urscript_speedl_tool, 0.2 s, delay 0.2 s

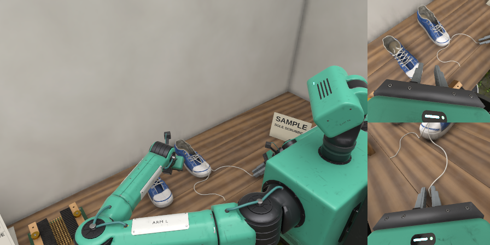R 311 1051 1012, -72 69 -2, -3 -1 100, 14. L -68 863 872, 14 85 51, 97 0 -26, 30. Base. Camera 1073, -2 59 81, 100 3 0

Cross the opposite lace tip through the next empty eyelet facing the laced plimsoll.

speedl(in_tool([-0.006, -0.002, 0.005, 0.00, 0.00, 0.00]), a=5) # right
rq_move(224) # right
speedl(in_tool([0.000, 0.000, 0.000, 0.00, 0.00, 0.00]), a=5) # left
rq_move(185) # left
set_base([0.000, 0.000, 0.00])
